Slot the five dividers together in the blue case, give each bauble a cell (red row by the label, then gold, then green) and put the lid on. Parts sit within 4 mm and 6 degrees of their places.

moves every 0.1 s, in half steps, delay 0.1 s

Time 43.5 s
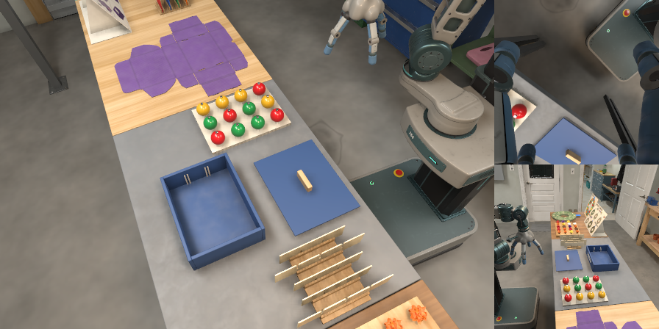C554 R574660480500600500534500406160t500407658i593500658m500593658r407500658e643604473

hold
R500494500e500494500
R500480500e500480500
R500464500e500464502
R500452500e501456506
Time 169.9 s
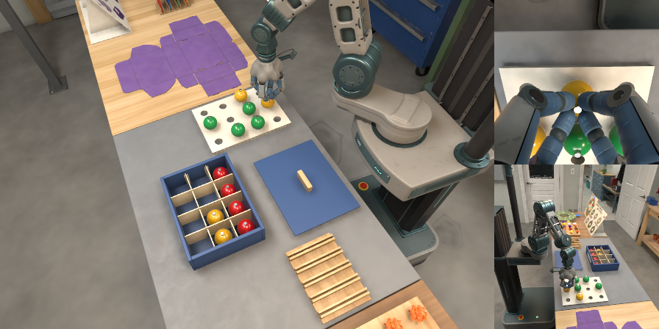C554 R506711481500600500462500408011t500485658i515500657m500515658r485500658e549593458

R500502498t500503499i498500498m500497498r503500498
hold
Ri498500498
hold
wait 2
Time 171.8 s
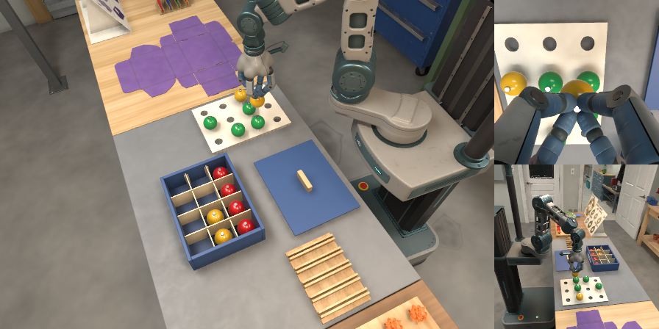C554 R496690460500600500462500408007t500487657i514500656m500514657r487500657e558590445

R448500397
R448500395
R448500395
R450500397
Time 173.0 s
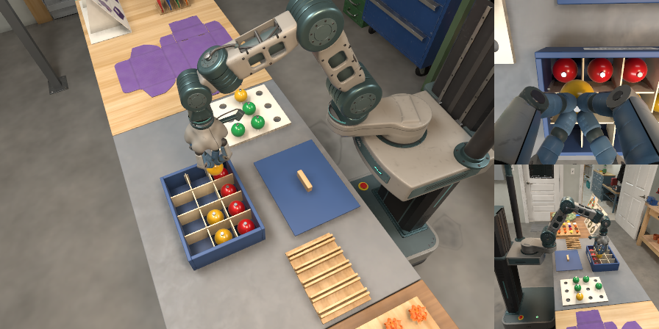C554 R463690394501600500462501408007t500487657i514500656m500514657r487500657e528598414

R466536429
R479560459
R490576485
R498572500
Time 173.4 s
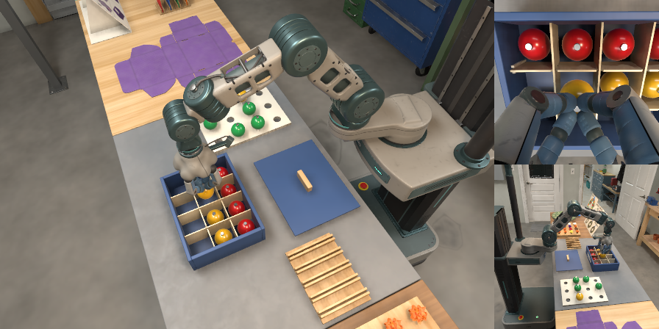C554 R456699382501600501462501408007t500487657i514500656m500514657r487500657e519605404

R500556502
R502536502
R502522502i498501499r502501499
R500510502i498501499r502501499
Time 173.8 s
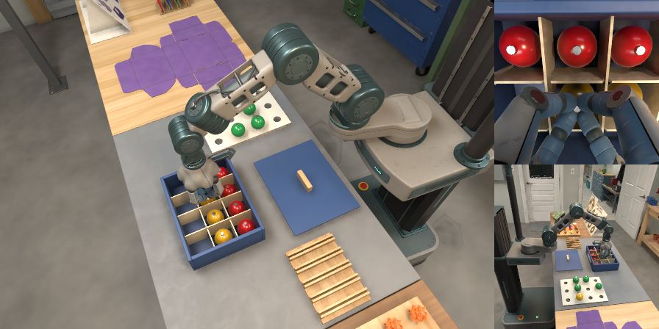C554 R456710382500600500462500408007t500487657i514500656m500514657r487500657e515609403

Ri498501499r502501499
Ri499500500
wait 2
R500500500t500501500m500499500r501500500
Rt500499500i501500500m500501500r499500500
Rt500497500i503500500m500503500r497500500
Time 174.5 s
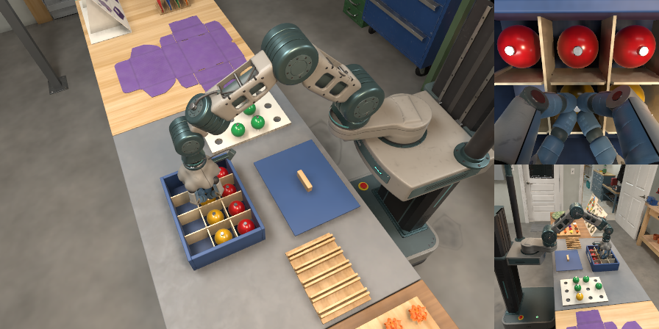C554 R456710382500600500462500408009t500486657i515500657m500515657r486500657e515610403

Rt500497500m500503500
Rt500497500r497500500
R500498500t500498500
R500494500t500497500i502500500m500503500r496500500
R500472500i503500501
R501448506t500498500m500502501
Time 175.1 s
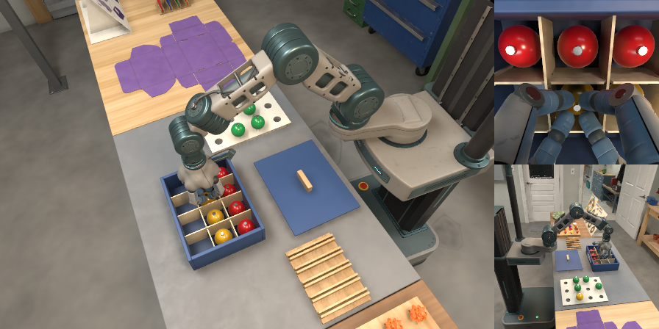C554 R456710382500600500462500408017t500482657i517500657m500518657r482500657e515609403

R508440535
R514450568
R519472595
R522490605
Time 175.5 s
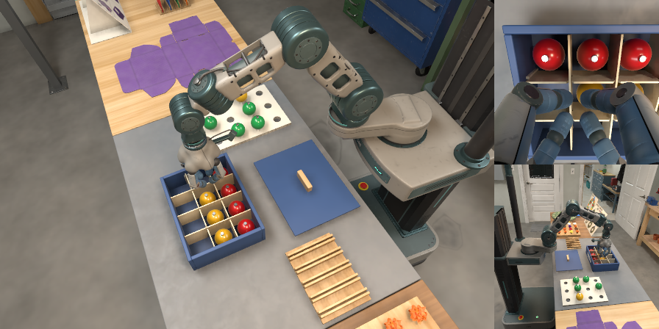C554 R458698391500600500462500408019t500481657i519500657m500519658r481500657e520604408

R523500610
R521500611
R521500611
R523500610
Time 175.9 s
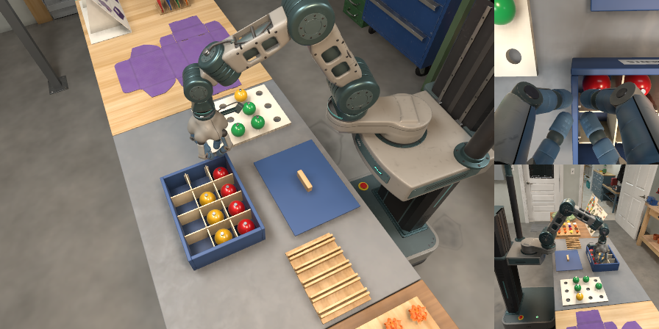C554 R463698415500600500462500408019t500481657i519500657m500519658r481500657e526599421

R523500610
R523500610
R521500609
R521500609
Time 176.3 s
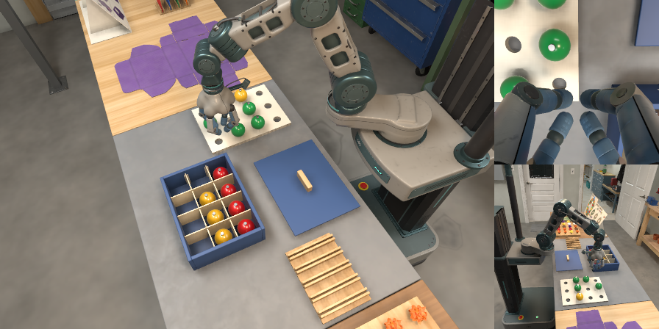C554 R468698438500600500462500408019t500481657i519500657m500519658r481500657e530597433

R521500609
R523500610
R523502610
R521504609
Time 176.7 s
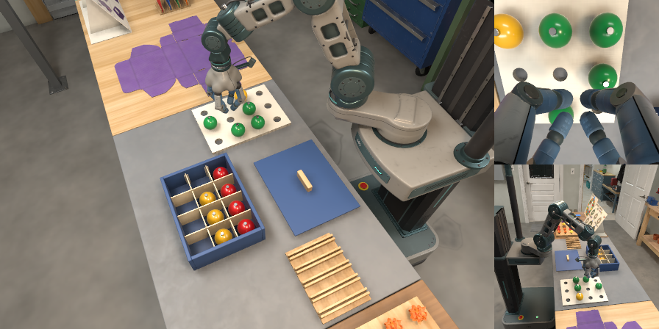C554 R473698462500600500462500408019t500481657i519500657m500519658r481500657e533597445

R521510607
R522514603
R518512587
R513510562
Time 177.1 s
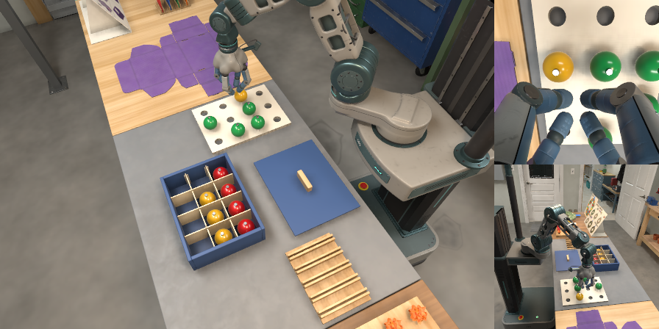C554 R478700484500600500462500408019t500481657i519500657m500519658r481500657e534599457

R506506533
hold
hold
hold
